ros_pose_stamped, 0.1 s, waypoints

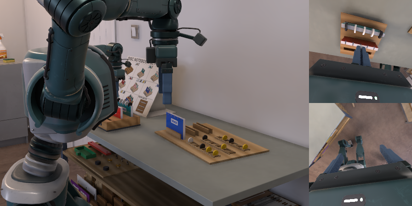R 290 -200 339, 0 0 -100, 0 -100 0, 110. L 137 694 148, 0 0 -100, 50 -87 0, 3. Base. Camera 203 -1163 546, 6 97 -23, 100 -6 0
right_pose: {position: {x: 0.2897, y: -0.2001, z: 0.3386}, orientation: {x: -1.000, y: 0.000, z: -0.001, w: 0.001}}
right_gripper: {position: 0.1100}
left_pose: {position: {x: 0.1375, y: 0.6941, z: 0.1477}, orientation: {x: -0.966, y: -0.260, z: 0.002, w: 0.000}}
left_gripper: {position: 0.0035}
base: {forward: 0.0000, left: 0.0000, turn_left: 0.000}

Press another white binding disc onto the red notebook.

right_pose: {position: {x: 0.2898, y: -0.2001, z: 0.3384}, orientation: {x: -1.000, y: 0.000, z: 0.000, w: 0.001}}
left_pose: {position: {x: 0.1095, y: 0.7259, z: 0.1377}, orientation: {x: -0.967, y: -0.253, z: 0.005, w: 0.001}}
left_gripper: {position: 0.0000}
base: {forward: 0.0000, left: 0.0001, turn_left: 0.000}
